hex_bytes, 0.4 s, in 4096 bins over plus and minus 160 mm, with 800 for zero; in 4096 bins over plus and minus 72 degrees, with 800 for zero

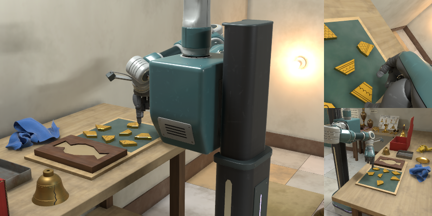R -80 473 1468, 0 100 0, 8 0 100, 34, tips 15 13 125, 15 81 125, 6 44 75, -10 40 66, -22 39 60. Base. Camera 571, 0 29 96, 100 1 0

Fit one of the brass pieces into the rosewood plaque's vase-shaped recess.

7CE8319B78037FC825A57800800800800800800800800800800800800800800800800800800
